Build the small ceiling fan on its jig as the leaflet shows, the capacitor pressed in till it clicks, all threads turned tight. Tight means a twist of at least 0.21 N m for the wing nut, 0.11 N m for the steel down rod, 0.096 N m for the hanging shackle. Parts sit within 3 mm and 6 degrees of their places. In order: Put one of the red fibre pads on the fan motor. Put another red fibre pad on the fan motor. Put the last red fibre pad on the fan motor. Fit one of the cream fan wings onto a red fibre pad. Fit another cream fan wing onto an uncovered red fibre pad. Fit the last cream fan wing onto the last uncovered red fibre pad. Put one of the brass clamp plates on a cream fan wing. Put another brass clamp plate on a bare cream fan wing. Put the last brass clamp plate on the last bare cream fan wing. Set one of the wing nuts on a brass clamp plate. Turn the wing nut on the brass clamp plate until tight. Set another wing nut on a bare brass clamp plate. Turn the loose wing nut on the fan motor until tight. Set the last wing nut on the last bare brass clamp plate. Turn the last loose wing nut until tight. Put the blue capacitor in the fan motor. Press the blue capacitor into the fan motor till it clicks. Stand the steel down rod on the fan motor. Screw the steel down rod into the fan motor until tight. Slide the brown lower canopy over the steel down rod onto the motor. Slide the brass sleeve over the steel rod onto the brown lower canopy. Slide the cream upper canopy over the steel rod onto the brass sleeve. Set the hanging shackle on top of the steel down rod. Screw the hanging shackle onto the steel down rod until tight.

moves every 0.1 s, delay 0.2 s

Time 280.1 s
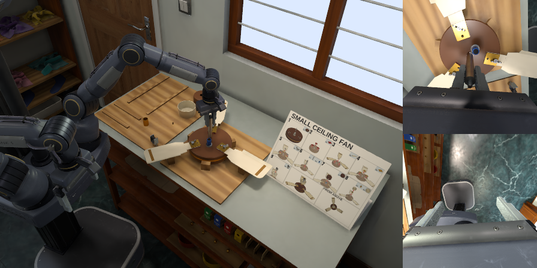C544 R413704401500600500460500408110e334645406 L508757529500600500401500488018e437664532

L499499500499515500500
hold
hold
L499499500500500499500
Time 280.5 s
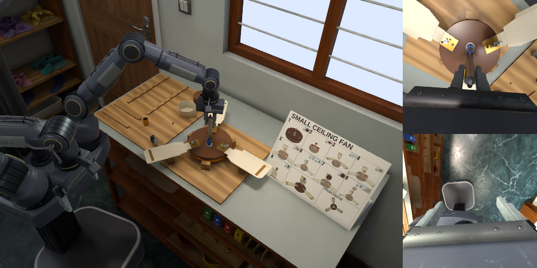C544 R413704401500600500460500408110e334645406 L508757530500600499403500523027e437665534

hold
hold
hold
L499499500500476500500
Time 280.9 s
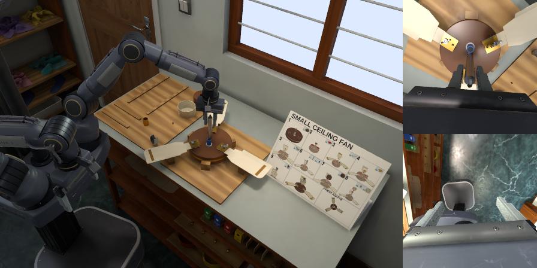C544 R413704401500600500460500408110e334645406 L508757530501600499403501523027e437665534

L499499500500452500500
L499499499500441500500e501500482
L499500500499440500500
L499499500499441500500
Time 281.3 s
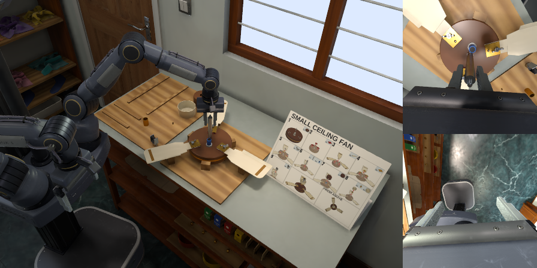C544 R413704401500600500460500408110e334645406 L508757529501600500405500469027e437664530

L499499500500440501500
L499499500500441501500
L499499500500440500500
L498499500500441500500e501503481
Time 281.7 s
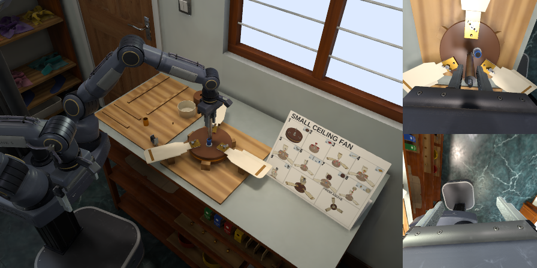C544 R413704401500600500460500408110e334645406 L508757529500600499452499412027e437665524

L498499500500442500500
L499499500500441500500
L499500500500441500500
L499500501499440500500
